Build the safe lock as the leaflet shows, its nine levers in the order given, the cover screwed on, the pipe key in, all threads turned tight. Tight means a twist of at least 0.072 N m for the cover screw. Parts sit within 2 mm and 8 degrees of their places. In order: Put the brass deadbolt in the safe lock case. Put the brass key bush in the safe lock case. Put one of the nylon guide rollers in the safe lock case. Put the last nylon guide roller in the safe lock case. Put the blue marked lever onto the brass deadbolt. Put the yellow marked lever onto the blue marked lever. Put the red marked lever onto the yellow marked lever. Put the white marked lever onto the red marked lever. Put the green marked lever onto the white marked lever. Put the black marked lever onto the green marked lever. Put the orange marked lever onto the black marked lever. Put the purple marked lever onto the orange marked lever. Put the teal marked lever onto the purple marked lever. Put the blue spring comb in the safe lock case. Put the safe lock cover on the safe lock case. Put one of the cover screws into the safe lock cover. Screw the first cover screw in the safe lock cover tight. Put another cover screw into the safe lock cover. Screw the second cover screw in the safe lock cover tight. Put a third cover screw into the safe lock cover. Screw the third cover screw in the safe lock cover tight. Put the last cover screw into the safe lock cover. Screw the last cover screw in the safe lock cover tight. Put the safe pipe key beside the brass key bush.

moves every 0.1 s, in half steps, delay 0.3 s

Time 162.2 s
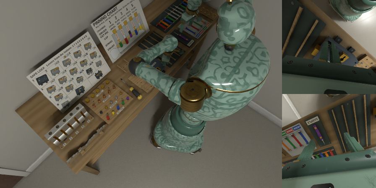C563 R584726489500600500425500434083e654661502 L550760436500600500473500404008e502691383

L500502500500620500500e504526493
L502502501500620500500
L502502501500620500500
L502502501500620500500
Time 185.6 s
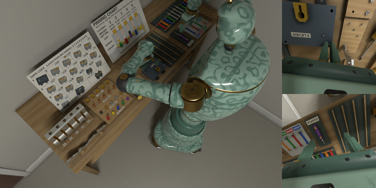C563 R584726489500600500425500434083e654661502 L515760426501600499418500443008e488691360

L502500501500620500500
L502500501500620500500
L502500501500620500500
L502500501500620500500
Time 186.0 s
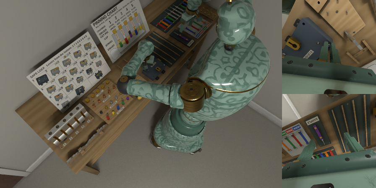C563 R584726489500600500425500434083e654661502 L515760426501600499404501528008e489695359

L502500501501620498500e507524495
L502500501501620498500
L502500501502620501500
L503500499502620501500
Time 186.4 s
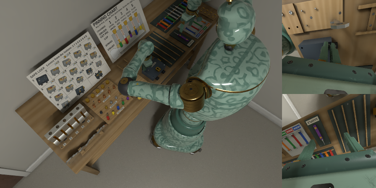C563 R584726489500600500425500434083e654661502 L515760426500600499462501592008e490698359

L503500499500620500500
L503500499500622500500
L503500499501620498500
L503500499500620500500e509520496
